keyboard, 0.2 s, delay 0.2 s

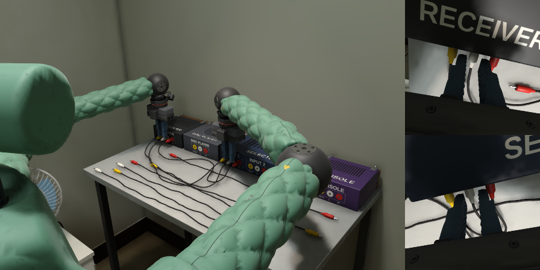R 66 597 1176, 0 100 0, 73 0 -68, 17. L -192 597 1406, 0 100 0, 76 0 -65, 17. Base. Camera 1431, -2 40 92, 100 5 0

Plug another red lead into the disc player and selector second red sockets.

R> d22 r8 s29 e8 L> d1 r8 s9 q8
